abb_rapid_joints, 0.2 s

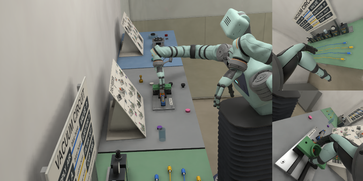R joints 39 75 -12 106 137 -96 -20, 477 -299 62, -1 -1 -100, 16 99 -1, 39, tips 13 11 105, 20 63 105, 6 63 105. L joints 75 130 -30 111 -113 106 -162, 400 464 340, 0 0 -100, -82 -57 0, 81, tips 13 10 103, 18 -89 104, 3 -90 105. Torso joints 139. Base. Camera 828 1509 922, -10 -90 -43, -99 14 -7
T_ROB_R: MoveAbsJ [39.4,74.7,-11.7,105.5,136.7,-95.9,-20.4], vmax, fine, tool0;
T_ROB_R: g_MoveTo 38.8;
T_ROB_R: Set_thumb [12.7,11.3,104.5];
T_ROB_R: Set_index [20.1,62.7,105.1];
T_ROB_R: Set_middle [5.8,62.7,105.1];
T_ROB_L: MoveAbsJ [75.4,129.8,-29.7,110.9,-112.5,106.2,-162.5], vmax, fine, tool0;
T_ROB_L: g_MoveTo 80.6;
T_ROB_L: Set_thumb [12.8,10.3,103.3];
T_ROB_L: Set_index [17.8,-89.0,104.3];
T_ROB_L: Set_middle [3.4,-89.5,105.2];
Set_torso [139.2];
Set_base [0.0,0.0,0.0];

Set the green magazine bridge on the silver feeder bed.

T_ROB_R: MoveAbsJ [38.9,74.3,-11.7,105.5,136.0,-95.6,-20.8], vmax, fine, tool0;
T_ROB_R: g_MoveTo 23.9;
T_ROB_R: Set_thumb [13.7,28.8,101.6];
T_ROB_R: Set_index [19.1,53.3,103.3];
T_ROB_R: Set_middle [5.3,53.2,102.3];
T_ROB_L: Set_thumb [12.7,10.3,103.3];
